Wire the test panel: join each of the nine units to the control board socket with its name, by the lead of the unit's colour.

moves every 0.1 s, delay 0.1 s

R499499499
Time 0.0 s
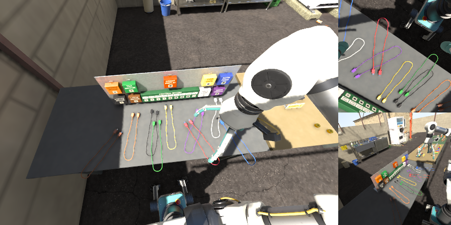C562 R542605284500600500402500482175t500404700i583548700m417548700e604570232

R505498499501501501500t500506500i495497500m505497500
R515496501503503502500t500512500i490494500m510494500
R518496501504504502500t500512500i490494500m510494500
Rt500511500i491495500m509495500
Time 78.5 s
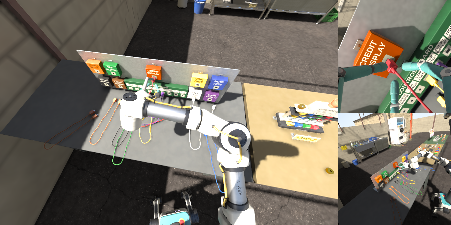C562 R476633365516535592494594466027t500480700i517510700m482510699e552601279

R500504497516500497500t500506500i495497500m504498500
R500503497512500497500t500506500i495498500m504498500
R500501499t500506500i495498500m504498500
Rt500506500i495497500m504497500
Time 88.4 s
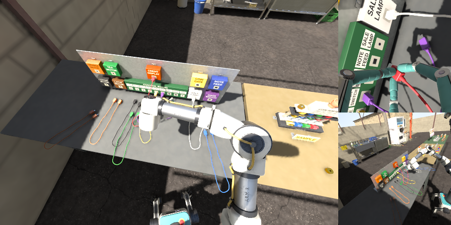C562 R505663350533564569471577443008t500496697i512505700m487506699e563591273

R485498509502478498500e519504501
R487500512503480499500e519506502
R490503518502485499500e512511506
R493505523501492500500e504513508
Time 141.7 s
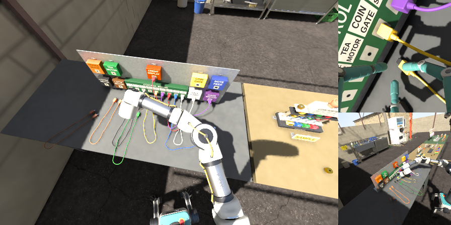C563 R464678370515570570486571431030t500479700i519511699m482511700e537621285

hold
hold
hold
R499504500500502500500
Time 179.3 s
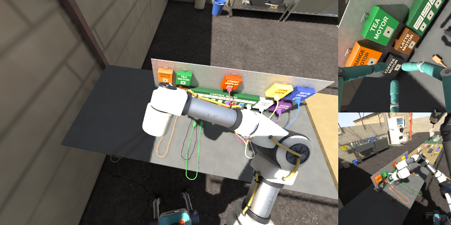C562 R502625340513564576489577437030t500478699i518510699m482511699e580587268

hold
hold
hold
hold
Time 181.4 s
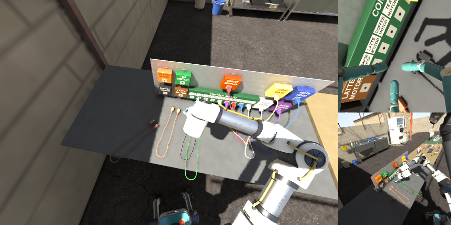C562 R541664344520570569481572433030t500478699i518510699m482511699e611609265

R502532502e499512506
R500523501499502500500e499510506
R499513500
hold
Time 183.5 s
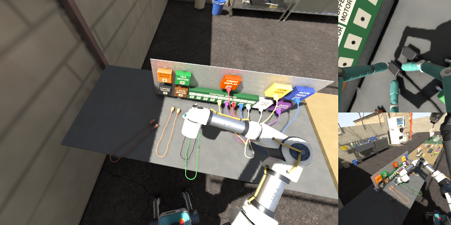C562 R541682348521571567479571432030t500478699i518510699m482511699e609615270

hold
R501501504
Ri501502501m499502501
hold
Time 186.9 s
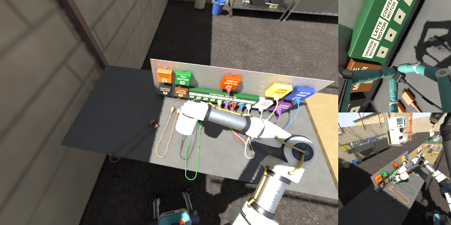C562 R528662349518567572483574435009t500495697i512506699m487506699e602606270

R433498511504496499500
R434499511504496499500i474490489
R437500512504496499500
R443501513504496499500
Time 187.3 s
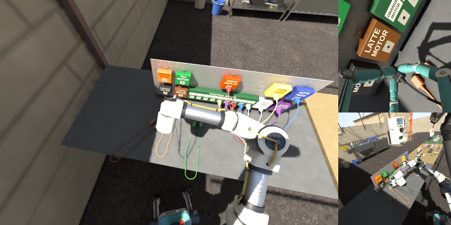C562 R504662354516564576487577438009t500496697i512506699m487506699e579604278

R454502516i474491489m526491489
R469503521
R484505524e482508506
R495506523t500509497i474491489m525491490
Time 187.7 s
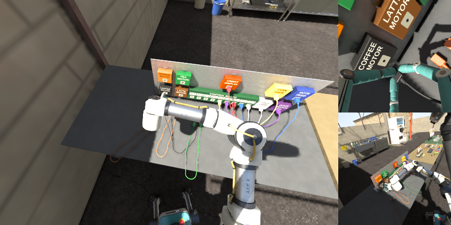C562 R492663361514562577489578439008t500496697i512506699m487507699e567606281

R500504516
R501501508
hold
Rt500508497i474492489m526492490
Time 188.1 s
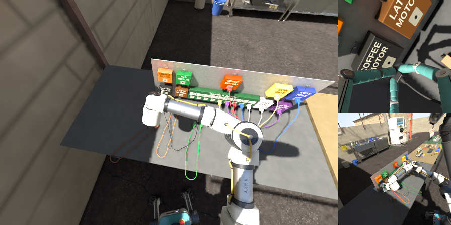C563 R492664364514562577489579439009t500496697i512506699m487507699e566607281

hold
hold
R501501502502500499500
R501502504504501498500
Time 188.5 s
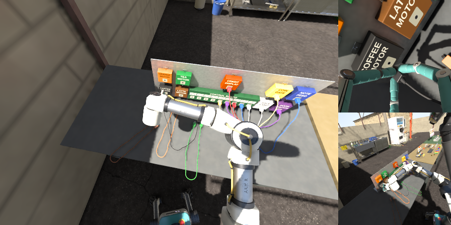C563 R492664365514561578489579440009t500496697i512506699m487507699e566607281

R501502506
R500501505
R501499505
R501499505t500507498i473493489
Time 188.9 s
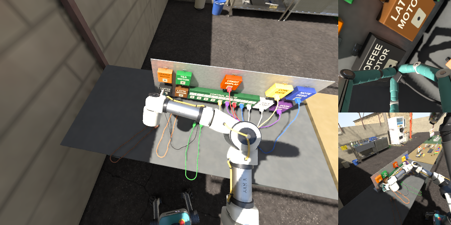C563 R493665367516559579490581442009t500496697i512506699m487507699e565607282

R501499505
R501499504
R501499504t500506498m527493489
R501499504
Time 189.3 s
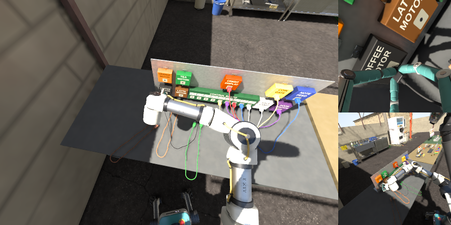C562 R493665369516559579490581442009t500497697i512508699m487508699e565608282

R501499504t500505498
hold
hold
R501499502501501500500t500503499
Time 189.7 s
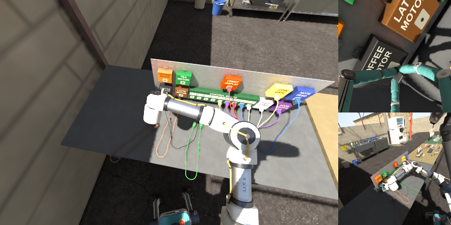C562 R493665369515559579490581442009t500498697i512508699m487509699e566608282

hold
Ri472492488
Rm527491489
R502499503
R502499505
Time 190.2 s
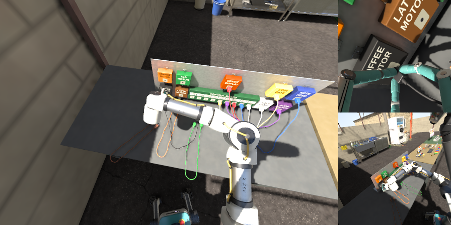C562 R493665369516559579490581442009t500498697i512509699m487509699e565608282

R503498507
R503499508
R503499507m528490489
R503499507t500502500
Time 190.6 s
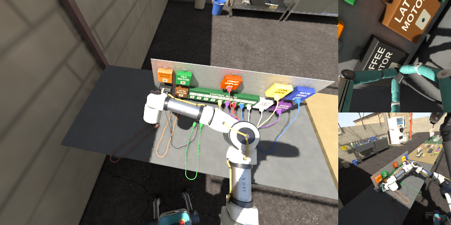C562 R493665370516559579490581442009t500498697i512509699m487510699e566608283

hold
hold
hold
R502499503i478493492m521492492
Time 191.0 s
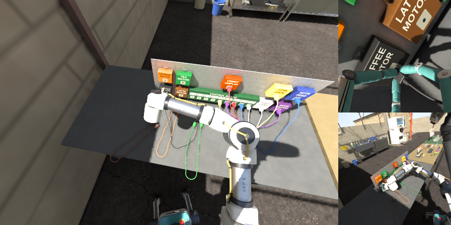C562 R494665371516559579490581442010t500499697i512510699m487511699e566609283

R500499501t500501500i492497498m507497498
R500499500t500499500i501500500m499500500
R499499499t500498500i501501500m499500500
Rt500497500i501501500m499501500
R498499497501500500500t500497500i501501500m499501500
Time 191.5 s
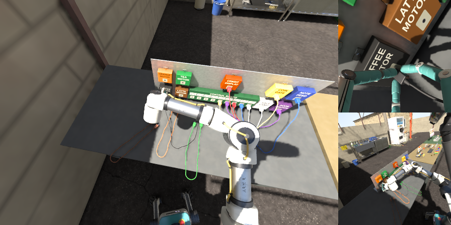C562 R493665370516559579490581442014t500497697i514511699m485512699e565608282

R498501492505499499500t500492501i505502500m496502500
R497505487509499499500t500485502i507502500m493502500
R497508482513499498500t500486502i506501500m494501500
R496509481515499498500t500491501i502499500m498499500
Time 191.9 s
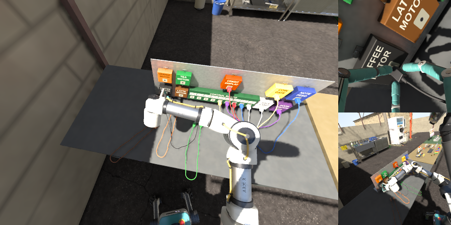C563 R493666367516552584491585449032t500483699i520513699m478514699e565608282

R496509481515499498500t500496501i499498500m501498500
R497508483513499498500i498498500m503497500
R498505488
R499502494504500499500
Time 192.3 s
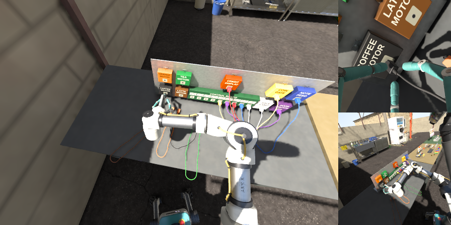C563 R492668362516538591493592462031t500479700i519511699m480511699e563608282

hold
hold
hold
R500501498506500499500t500505500i496498500m504498500
R500503498511500498500e488504502
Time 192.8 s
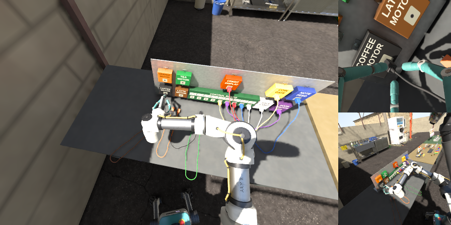C563 R492668362516537592493593464030t500479700i519511699m481511699e563608282

R500506498516500497500t500506500i496498500m504498500
R499505499516500496500t500506500i496498500m504498500
R500503498512500497500t500505500i496498500m504498500
Rt500506500i496497500m504498500
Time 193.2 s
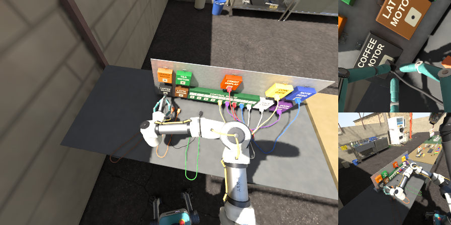C562 R492669362517521596497598479017t500487700i513508699m486508699e558610283

Rt500506500i496497500m504498500
Rt500506500i496497500m504498500
R499499500t500501499i496498500m504498500
Ri496498500m504498500
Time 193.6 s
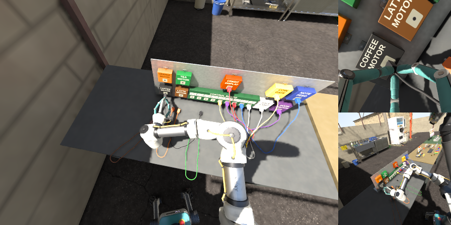C562 R492669362517517597497598483005t500493700i509505699m491506699e557610283

R499497501i495498500m500499500
R499494501t500504499i496498498m503498498
R498492501t500508498i491495496m509495496
R498492502t500512496i486492493m515492494
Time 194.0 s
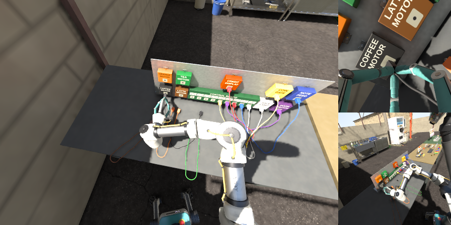C562 R492669363517518597497598483003t500493699i507504700m491505699e557610283

R499494504t500511496m515491494
R501496506
R502498508
R503499510
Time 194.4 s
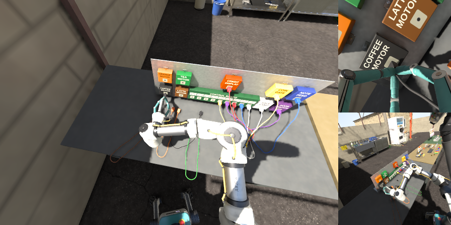C562 R492667363517518597497598482001t500496698i506503699m492505699e558609283

R504499511
R505500513
R505500515
R505500514
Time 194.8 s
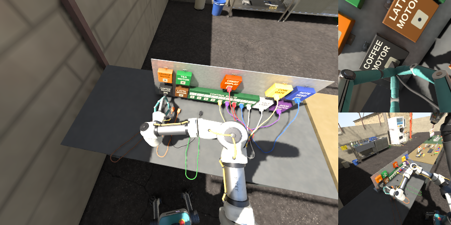C562 R493667365516518597497598482000t500497697i506503698m492505699e558610284

hold
hold
hold
R504501510
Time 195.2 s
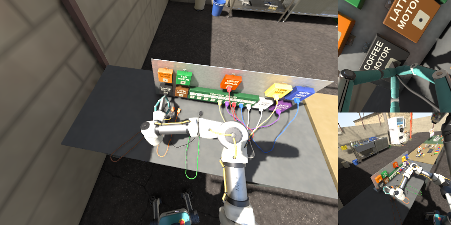C562 R493667366516518597497598482000t500497697i506503698m492505698e559610285

R502501506
R501500502
R500500499
R500500498
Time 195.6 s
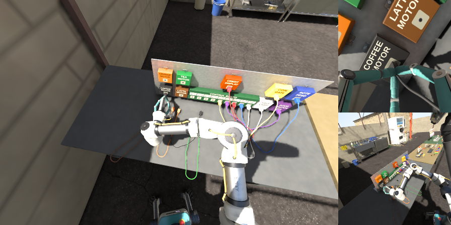C562 R493667365516518597497598483000t500496698i506502698m492505699e559610284

R499500497
hold
hold
hold
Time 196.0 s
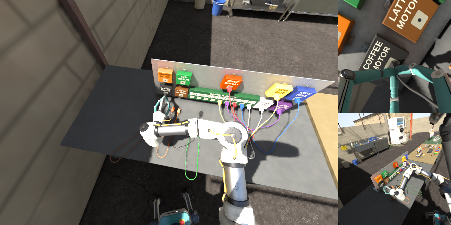C562 R492667364517517597497598483000t500496698i506501698m492504699e558610283

hold
R499498499
R500498500
R501498503
R501499505
R502499506e498501500
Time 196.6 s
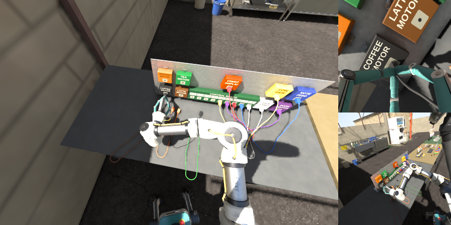C562 R492667364517518597497598482000t500496698i506501698m492505699e558610283

R503499508e501503501
R503500510e500503501
R504501512
R505501513
